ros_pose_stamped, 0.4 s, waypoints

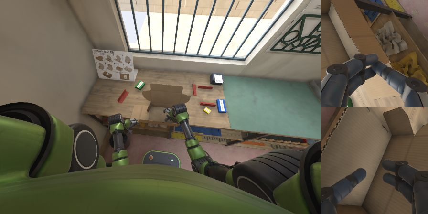R 474 2 119, 45 49 -75, 59 47 65, 23, tips 0 -21 146, 12 19 147, -12 19 146. L 367 244 101, 45 -50 -74, -50 54 -67, 0, tips 0 5 144, 12 -3 146, -12 -3 146. Base. Camera 96 8 948, 46 6 -88, 12 -99 0
right_pose: {position: {x: 0.4741, y: 0.0019, z: 0.1188}, orientation: {x: 0.390, y: 0.851, z: 0.335, w: 0.108}}
right_gripper: {position: 0.0235}
right_thumb: {thumb_x: 0.0000, thumb_y: -0.0211, thumb_z: 0.1456}
right_index: {index_x: 0.0115, index_y: 0.0195, index_z: 0.1465}
right_middle: {middle_x: -0.0115, middle_y: 0.0194, middle_z: 0.1464}
left_pose: {position: {x: 0.3671, y: 0.2441, z: 0.1011}, orientation: {x: -0.339, y: 0.869, z: -0.336, w: 0.128}}
left_gripper: {position: 0.0000}
left_thumb: {thumb_x: 0.0000, thumb_y: 0.0051, thumb_z: 0.1441}
left_index: {index_x: 0.0115, index_y: -0.0031, index_z: 0.1462}
left_middle: {middle_x: -0.0115, middle_y: -0.0032, middle_z: 0.1462}
base: {forward: 0.0000, left: 0.0000, turn_left: 0.000}

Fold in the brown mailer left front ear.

right_pose: {position: {x: 0.5083, y: 0.0018, z: 0.1124}, orientation: {x: 0.186, y: 0.956, z: 0.223, w: 0.042}}
right_gripper: {position: 0.0238}
right_index: {index_x: 0.0115, index_y: 0.0198, index_z: 0.1466}
right_middle: {middle_x: -0.0115, middle_y: 0.0197, middle_z: 0.1460}
left_pose: {position: {x: 0.3670, y: 0.2441, z: 0.1011}, orientation: {x: -0.339, y: 0.869, z: -0.336, w: 0.128}}
left_thumb: {thumb_x: 0.0000, thumb_y: 0.0044, thumb_z: 0.1438}
left_index: {index_x: 0.0115, index_y: -0.0022, index_z: 0.1459}
left_middle: {middle_x: -0.0115, middle_y: -0.0024, middle_z: 0.1460}
